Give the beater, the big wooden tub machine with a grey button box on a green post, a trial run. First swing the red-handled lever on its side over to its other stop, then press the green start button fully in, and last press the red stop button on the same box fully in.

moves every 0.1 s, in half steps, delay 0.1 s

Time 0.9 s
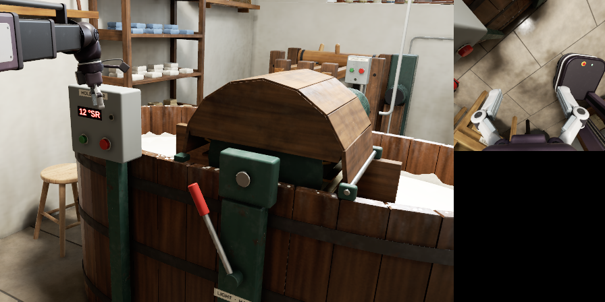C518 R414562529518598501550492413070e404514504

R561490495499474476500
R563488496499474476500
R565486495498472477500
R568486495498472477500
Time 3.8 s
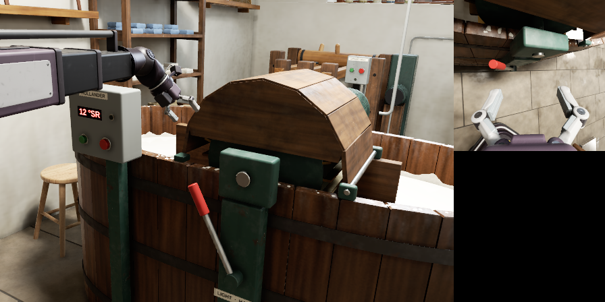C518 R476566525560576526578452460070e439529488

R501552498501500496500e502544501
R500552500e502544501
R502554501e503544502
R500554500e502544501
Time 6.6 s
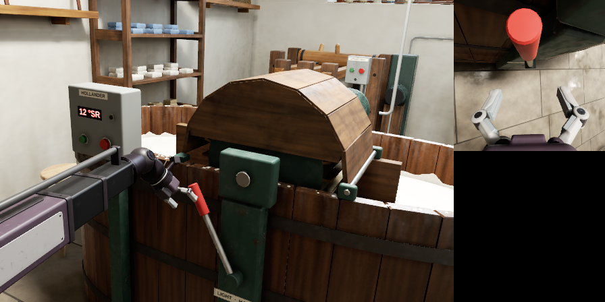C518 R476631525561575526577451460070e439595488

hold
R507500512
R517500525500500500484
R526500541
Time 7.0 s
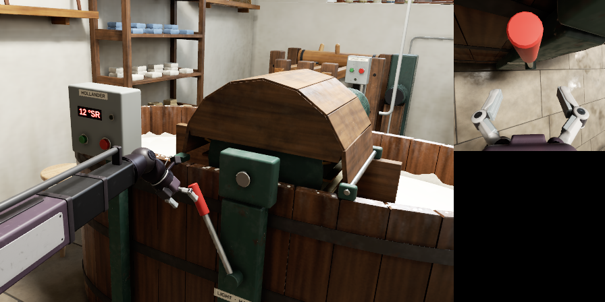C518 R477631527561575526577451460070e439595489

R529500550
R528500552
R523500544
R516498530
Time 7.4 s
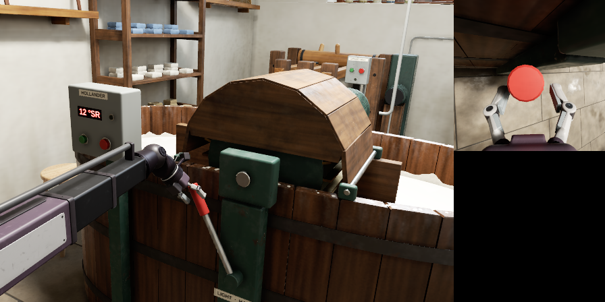C518 R483632537561575526577451460054e445595499

R509498518
R504498508
hold
R500500500500500500460
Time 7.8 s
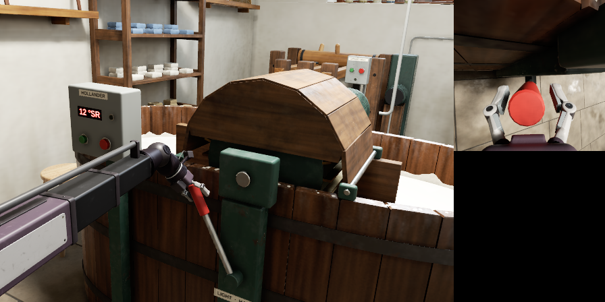C518 R485631540561575526577451460054e447595503

R500500500500500500460
R500500500500500500460
R500500500500500500460
R500500500498500499465
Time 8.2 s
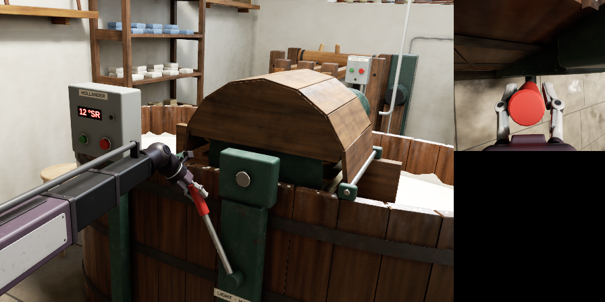C518 R484631541561575526578451460031e447595503

hold
R504498498501500498500
R509494497508496498500
R519490493517492499500
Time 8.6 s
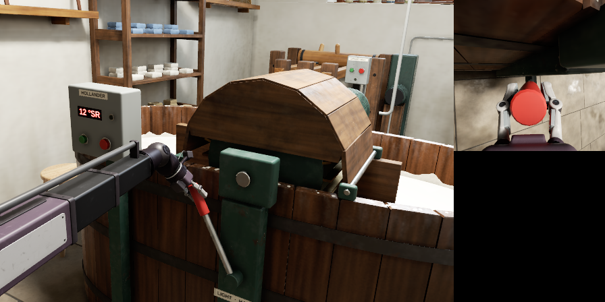C518 R484631541561574527577451460031e447595504

R529482488526488500500
R540478483533488500500
R549476480535488502500
R555476479534490506500
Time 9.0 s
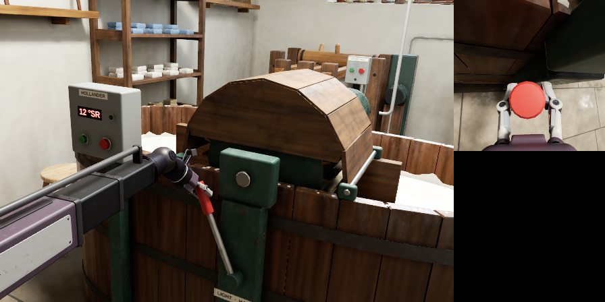C518 R490628538557568546582460458031e451595493

R563476474535492509500
R569476472534492513500
R577480467532494517500
R583482466529498522500
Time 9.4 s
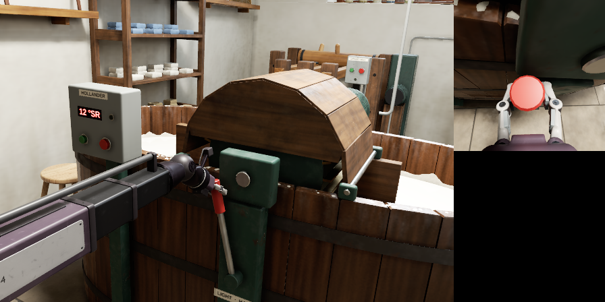C518 R501623532548559565587478456031e464595479

R588488462526500527500
R591494460522500529500
R591502460517500533500
R589508460510500535500
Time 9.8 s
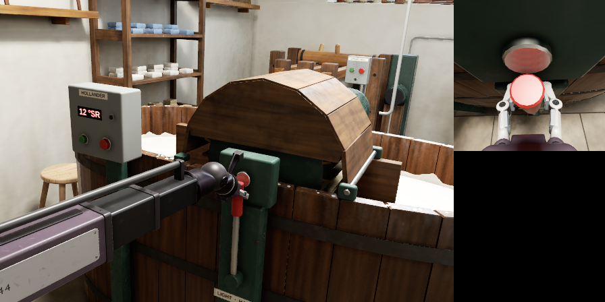C518 R520622523534555576589507455031e488595465

R585514463505500537500
R578518465500500536500
R571520468495498537500
R565522471490494537500
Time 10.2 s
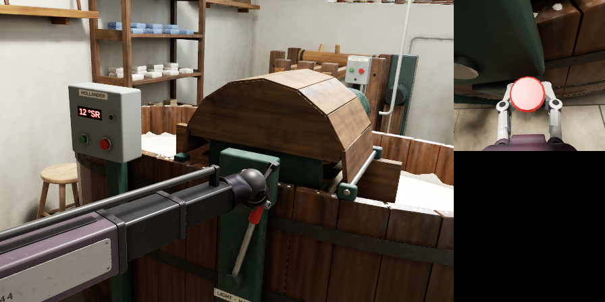C518 R533624516520560577586527457031e503595460

R558524474487492534500
R552524477485490533500
R545524479482488531500
R539520480480488530500
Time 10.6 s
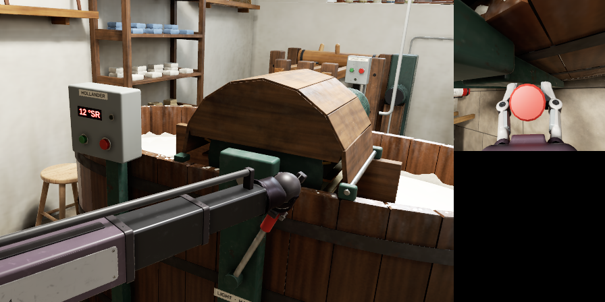C518 R543629510498570572581544460031e522595459

R529514486483490522500
R521510490488494514500
R514506493494496508500
hold
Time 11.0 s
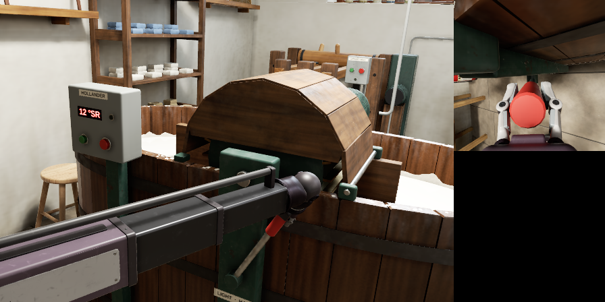C518 R546631509484575564578550461031e534595461

hold
hold
R514504493499502502538
hold
hold
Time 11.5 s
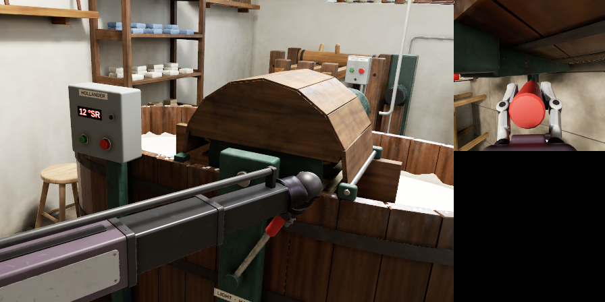C518 R546631509483575564577550461032e535595462

hold
hold
hold
hold
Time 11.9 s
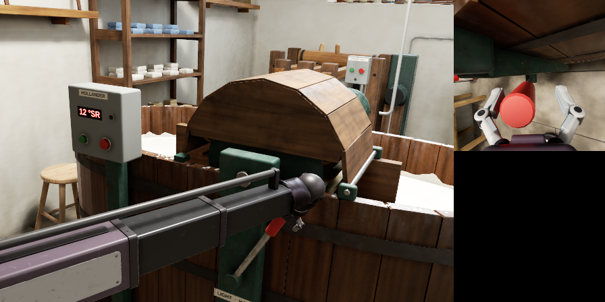C518 R548632508483575564577551460069e536595461

hold
R496498495
R489500481
R476500460
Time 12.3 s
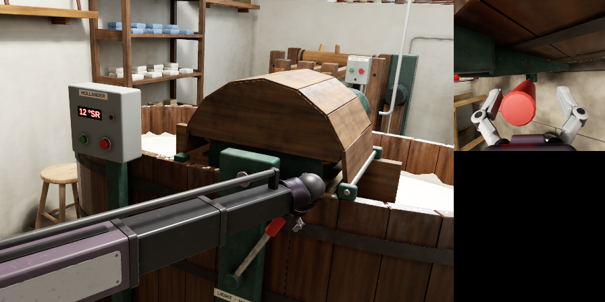C518 R548632507483575563577551460070e536595461

R457500438
R436500434499500497500
R418502446498500492500
R406504469499500487500
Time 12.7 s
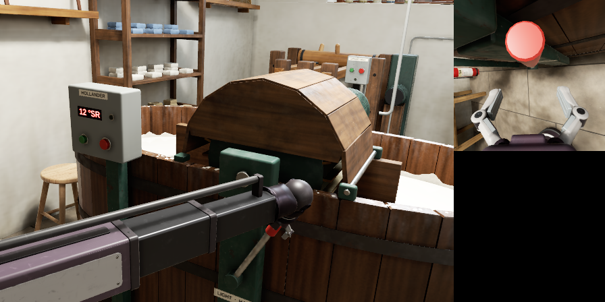C518 R537632495484576563577549460070e527595450

R397504492498502484500
R395502510498502484500
R397502521498502484500
R399502526498502484500
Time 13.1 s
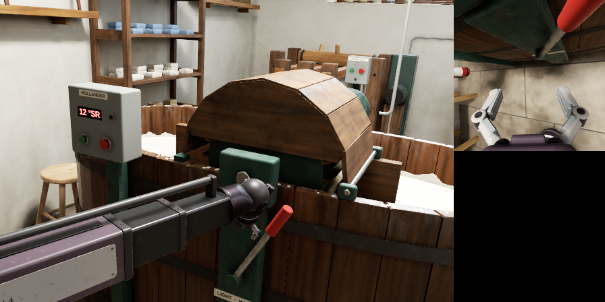C518 R515633494493578563582540459070e503595445

R400502532498502484500
R400502535500502486500
R402500536500502486500
R402498538500500486500
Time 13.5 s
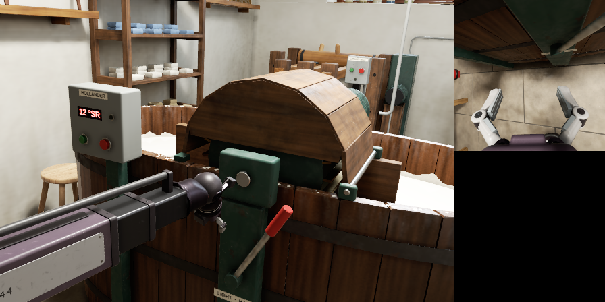C518 R493633501504578562585530457070e479595450

R403498541499500487500
R405498542499502487500
R405498542501502488500
R405498542499500490500
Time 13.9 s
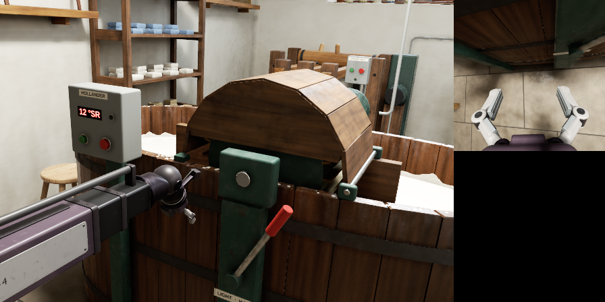C518 R472633510513578562587521456070e457595457

R405498545499500490500
R405498545499500490460
R405496545499500490460
R407496546501502491460
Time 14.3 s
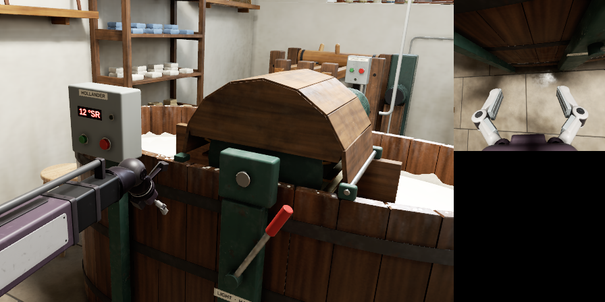C518 R451633520519577561589513456067e437595465

R406496548501502491460
R406498548498500492460
R407498549498500492462
R407496549500500493500
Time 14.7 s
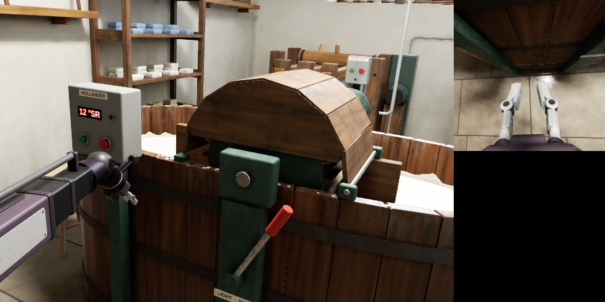C518 R431632530525576560589507455016e417595474

R407496549500500493500
R406496551500500493500
R406498551
R406498551501500496500
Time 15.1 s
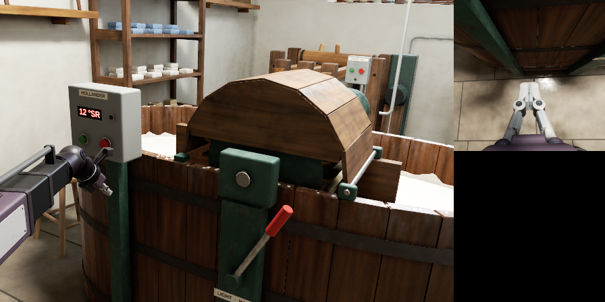C518 R410631541529574560589502454000e398595485

R408498552
R414498551499500497500
R424500543
R441500535
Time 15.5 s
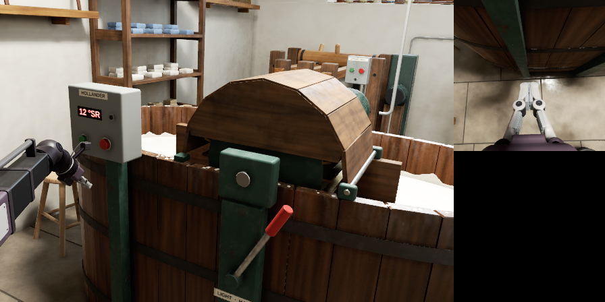C518 R391631552531574560589500454000e380595496

R462500525
R481500514
R494500506
hold
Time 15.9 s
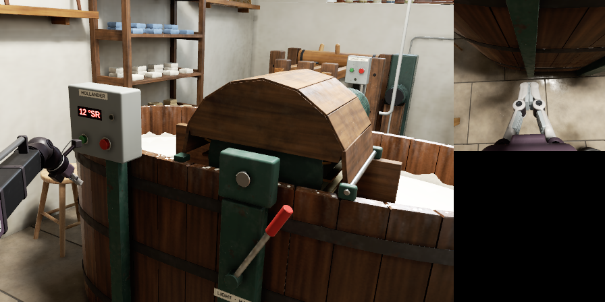C518 R384631557531574560589499454000e372595502

hold
R500496500
R500486500e500486500
R500472500e500472500
R500458500e499462497
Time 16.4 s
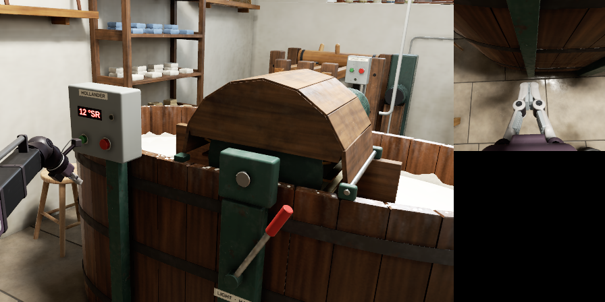C518 R384630557531574560589500454000e372594502

R500446500e498456496
R500440500e497454493
R500442500e499456494
R502448501e501456498
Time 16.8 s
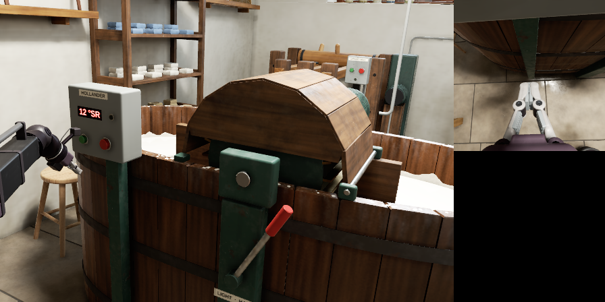C518 R384620557532572561589500454000e372585502

R502448501e500456500
R500446500e499456497
R501446498e499456497
R501446498e501456498
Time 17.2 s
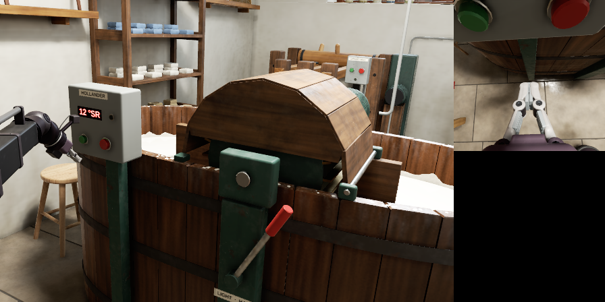C518 R384610557532572561589500454000e372575502

R500450500e500456500
R500460500e501456506
R500476500e502472504
hold
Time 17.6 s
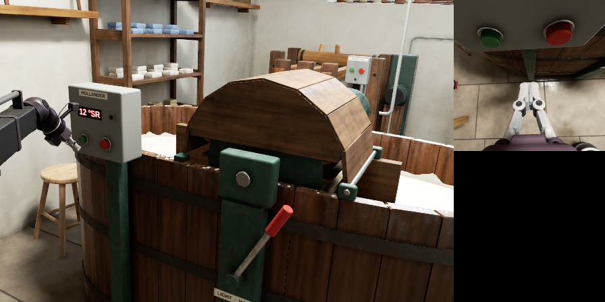C518 R384600557531573560589500454000e372565502

hold
R488502511
R476500525
R466502544
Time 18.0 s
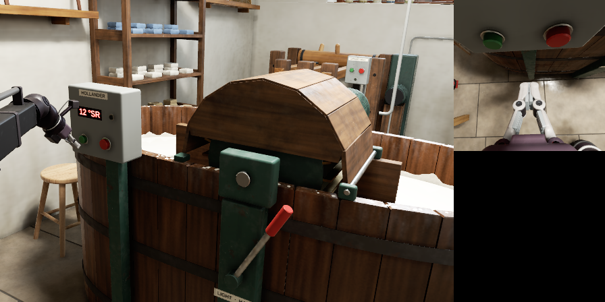C518 R383599557531574560589500454000e371564503

R466504559499500502500
R485504567
R505502568497500501500
R516500556497500501500
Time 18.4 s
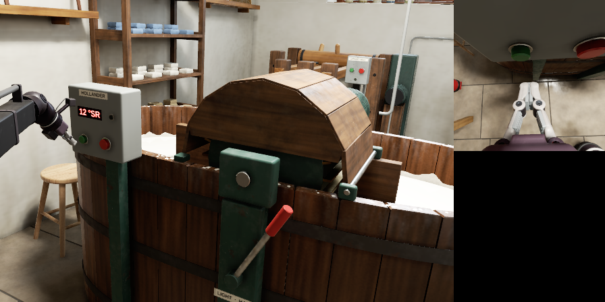C518 R377600569531574560589500454000e366564515

R517500540
R512500522
R508500513
R508500513
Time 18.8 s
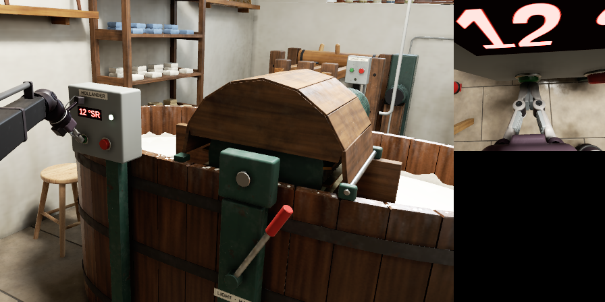C518 R379600578530575558589500454000e368564524

hold
hold
hold
hold
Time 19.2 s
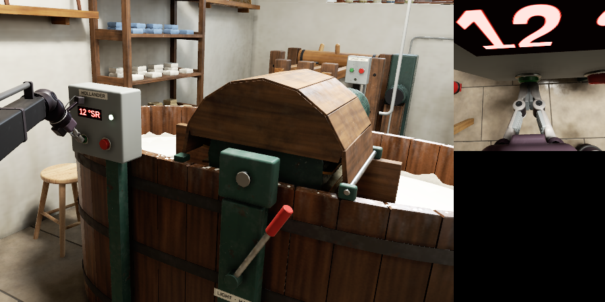C518 R379600578530575558589500454000e368564524

R506500509
R499500497
R494500479
R496500452
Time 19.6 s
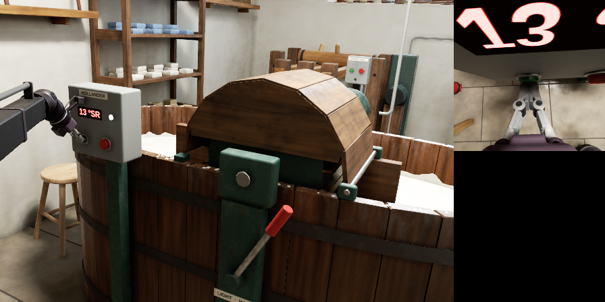C518 R379600577530575559589500454000e368564524

R508498433
R533498433
R554500444
R568500463
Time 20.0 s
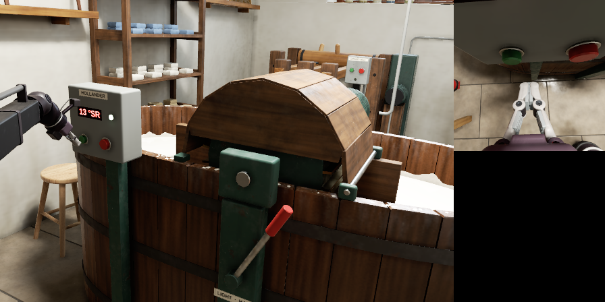C518 R382600565531575559589500454000e370564512

R574500479
R567500504
R555500522
R537500532
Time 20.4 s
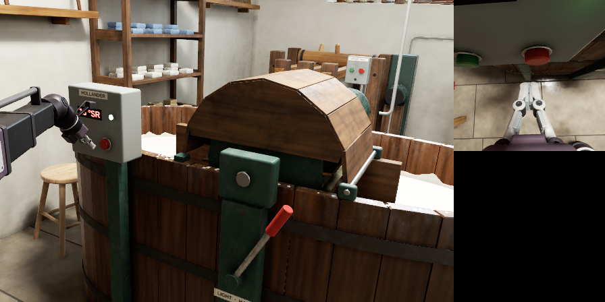C518 R396600561530575559589500454000e383564507

R522498529
R512498522
R507498514
hold
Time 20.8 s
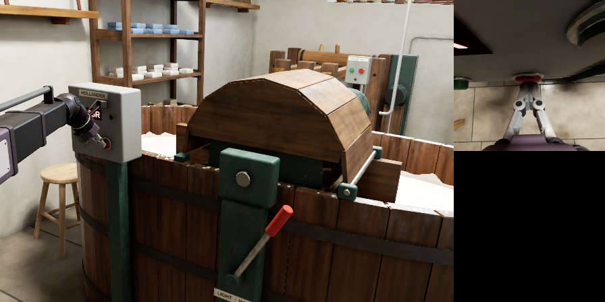C518 R402600566530575558589500454000e388564512

hold
hold
R497498493
R488498475502500501540
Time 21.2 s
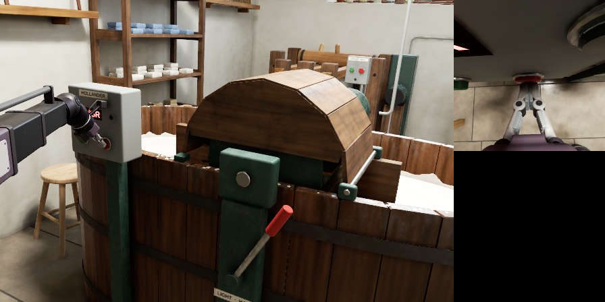C518 R402600566530575558589500454000e388564512

R475498447500500500540
R464498428500500500540
R458500419500500500540
R459500420500500500540
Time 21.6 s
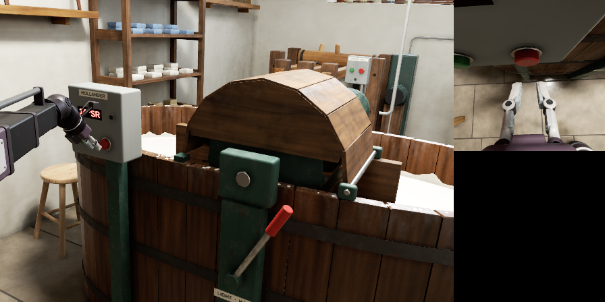C518 R397600556530575559589500454026e384564502

R465500429500500500530
R470500440
R478502457
R486502474
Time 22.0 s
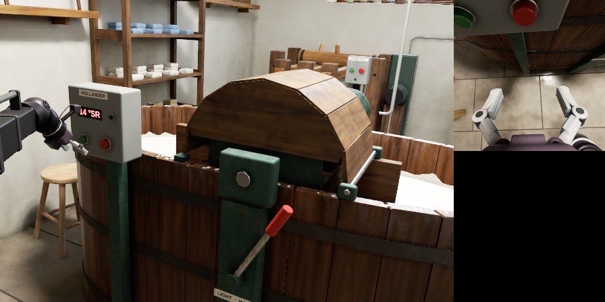C518 R389600541530575559589500454070e377564487

R495500489
R499500497
hold
hold
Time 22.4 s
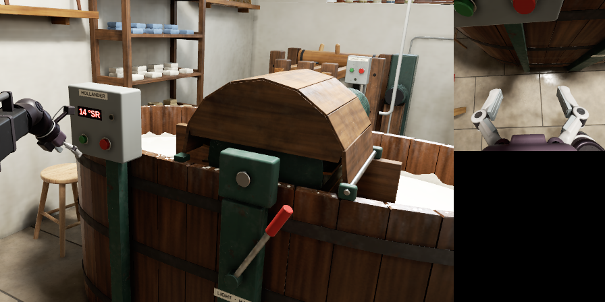C518 R387600537530575559589500454070e376564483

hold
hold
hold
hold
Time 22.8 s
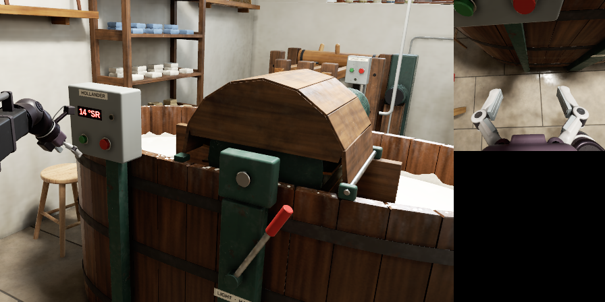C518 R387600537530575559589500454070e376564483

hold
hold
hold
hold
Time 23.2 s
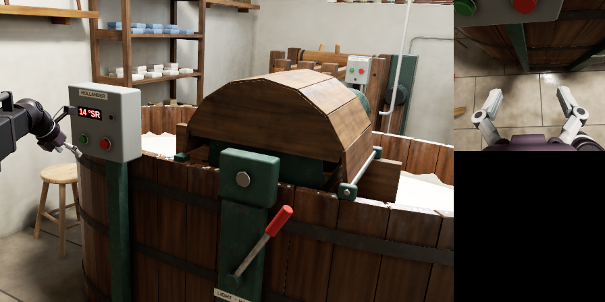C518 R387600537530575559589500454070e376564483

hold
hold
hold
hold
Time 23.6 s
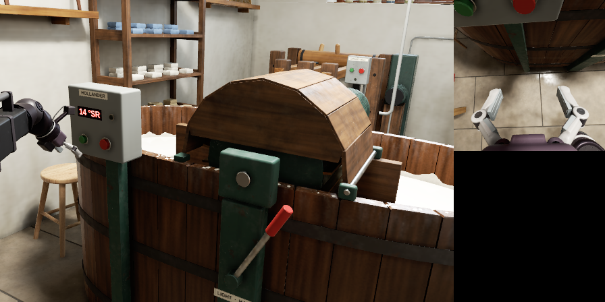C518 R387600537530575559589500454070e376564483

done
